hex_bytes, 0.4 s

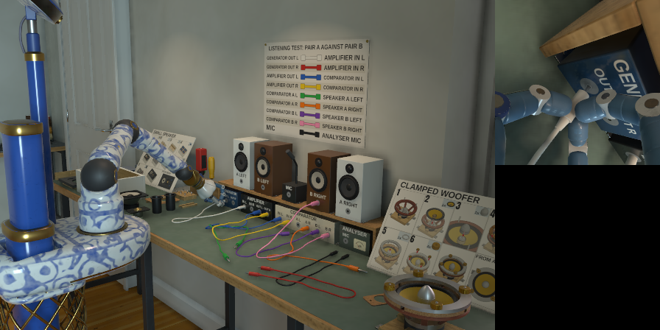R -113 611 2201, 60 64 49, 79 -39 -47, 6, tips 0 -14 132, 6 3 129, -11 7 133. Base. Camera 642, 0 20 98, 100 0 0

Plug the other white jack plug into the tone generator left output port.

83681D851800800800FFF8008287E47D37DA7E68327E57CD800800800
